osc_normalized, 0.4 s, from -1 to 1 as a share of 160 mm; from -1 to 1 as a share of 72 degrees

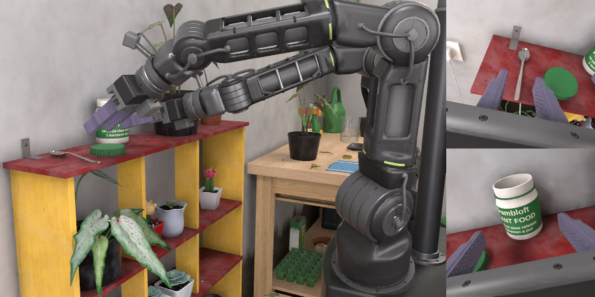R 623 159 347, 96 4 -28, 5 -100 0, 110. L 561 364 364, 82 0 -58, 0 -100 0, 40. Camera -40 1018 485, 44 -88 -19, -89 -45 1

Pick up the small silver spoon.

[0.016, 0.015, 0.008, -0.005, -0.008, 0.005, -1.00, 0.012, -0.008, 0.001, -0.004, -0.001, 0.002, 0.27]
